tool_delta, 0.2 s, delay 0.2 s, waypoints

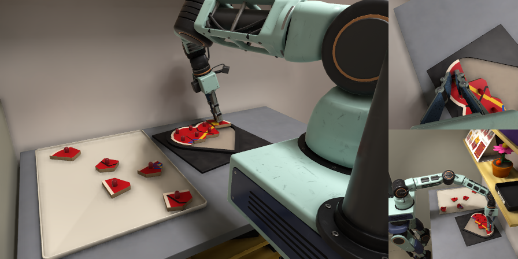R 96 395 1015, 34 93 11, 32 0 -95, 12. Base. Camera 1227, 1 41 91, 100 -2 0

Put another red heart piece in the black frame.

R497497507500500500494 B501500500
